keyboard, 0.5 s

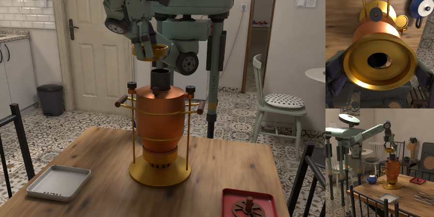R -34 141 829, 22 97 -4, 22 0 98, 103. Base. Camera 522, 0 35 94, 100 -1 0

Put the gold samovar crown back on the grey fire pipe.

> d26 f1 s11 x10
